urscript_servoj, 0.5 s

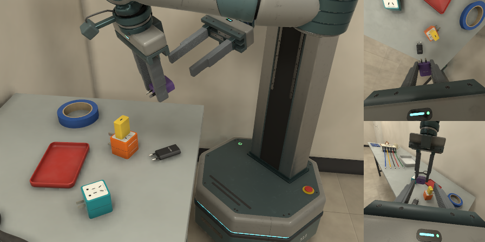R joints 106 -18 -118 115 -141 108 -47, 557 161 222, 95 2 -31, 5 -100 8, 64. L joints 90 29 -84 76 -77 103 46, 645 175 189, -28 -8 -96, -6 -99 10, 39. Torso joints 692. Camera 1036 767 588, -51 -65 -56, -79 61 0
servoj([1.8428, -0.3145, -2.0524, 2.0158, -2.4619, 1.8763, -0.8165]) # right
rq_move(128) # right
servoj([1.5629, 0.5014, -1.4619, 1.3313, -1.3391, 1.7968, 0.7992]) # left
rq_move(178) # left
set_torso([0.692])

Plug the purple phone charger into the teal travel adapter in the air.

servoj([1.8420, -0.3317, -2.0608, 2.0110, -2.4686, 1.8901, -0.8039]) # right
servoj([1.5711, 0.4984, -1.4597, 1.3397, -1.3079, 1.8054, 0.9227]) # left
rq_move(197) # left
